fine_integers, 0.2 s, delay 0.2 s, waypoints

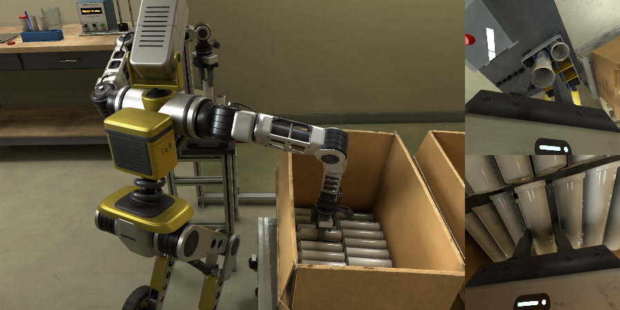R 276 -461 489, 4 10 -99, -92 -39 -7, 41. L 483 107 938, 3 1 -100, -35 -94 -2, 41. Base. Camera -796 -694 1483, 75 41 -51, 46 -89 -4
27634,-46110,48932,-25349,16743,331,4126,48323,10704,93774,-30784,5486,-377,4138,0,0,0

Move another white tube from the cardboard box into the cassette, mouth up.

26868,-47333,58514,-25359,16719,353,2801,48519,10586,88312,-31102,5521,-559,2841,-2,1,2
